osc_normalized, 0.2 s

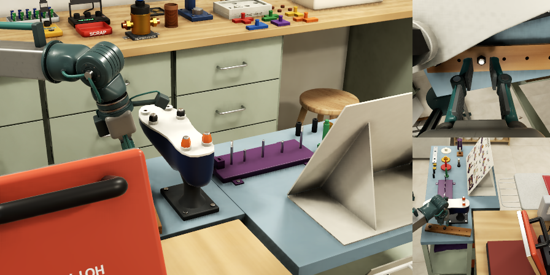R 587 -583 70, 24 -5 -97, -20 -98 0, 26. Base. Camera 215 -1620 667, 41 80 -44, 89 -46 1

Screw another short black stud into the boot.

[0.004, -0.001, -0.006, 0.000, 0.000, 0.000, 0.47, 0.000, 0.000, 0.000]
